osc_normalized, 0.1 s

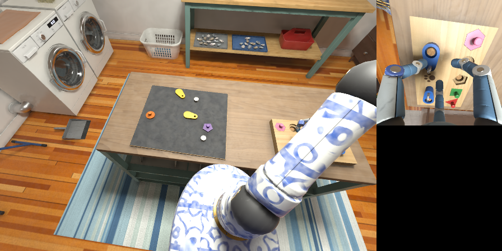R 416 -341 112, 1 1 -100, 92 -39 0, 55, tips 0 -36 146, 31 18 147, -30 18 146. Base. Camera 8 159 777, 52 6 -85, 12 -99 0

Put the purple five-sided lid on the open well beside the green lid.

[0.019, 0.153, -0.009, 0.001, -0.007, 0.031, 0.23, 0.000, 0.000, 0.000, 0.000, 0.000, 0.000, 0.000, 0.000, 0.000, 0.000, 0.000, 0.000]
